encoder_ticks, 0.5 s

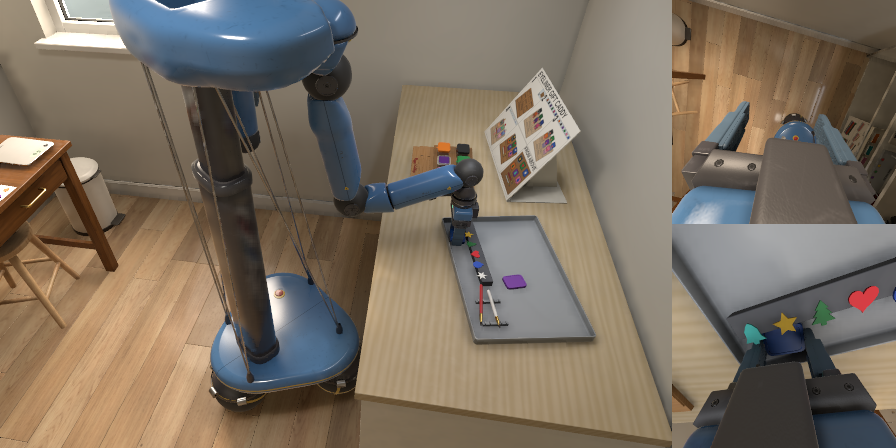R joints 39 3 108 0 -111 8, 366 -447 856, 1 0 -100, -73 -69 0, 54. L joints 60 -6 137 0 -114 -16, 245 498 962, 14 25 -96, 70 -71 -8, 94. Torso joints 697. Base. Camera -570 -1019 1840, 48 57 -67, 76 -65 -1
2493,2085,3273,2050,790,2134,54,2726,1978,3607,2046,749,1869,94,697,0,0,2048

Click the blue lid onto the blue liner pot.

2541,2083,3274,2046,787,2207,44,2725,1977,3607,2046,749,1870,94,697,0,0,2048
